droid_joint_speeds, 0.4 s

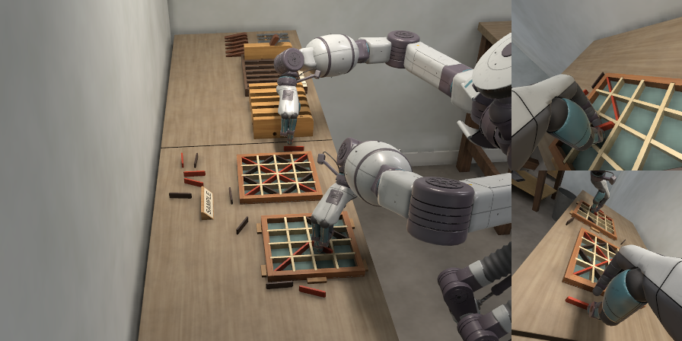R joints 120 75 -82 97 125 -71 -60, 680 -399 55, 2 8 -100, 22 97 8, 5, tips 21 40 153, 24 76 155, 9 54 93. L joints 145 34 -113 124 72 -105 143, 653 132 35, 6 7 -100, -56 -83 -9, 0, tips 21 -47 153, 25 -69 155, 9 -54 84. Torso joints 302. Base. Camera 898 1373 1109, -5 -83 -55, -100 7 -2

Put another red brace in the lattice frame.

[0.00, 0.00, 0.00, 0.00, 0.00, 0.00, 0.00, 0.96, 0.000, 0.000, 0.000, 0.000, 0.000, 0.000, 0.000, 0.000, 0.000, 0.02, -0.02, -0.03, 0.00, 0.01, 0.02, -0.01, 1.00, 0.000, 0.000, 0.000, 0.000, 0.000, 0.000, 0.000, 0.000, 0.000, -0.001, 0.000, 0.000, 0.000]
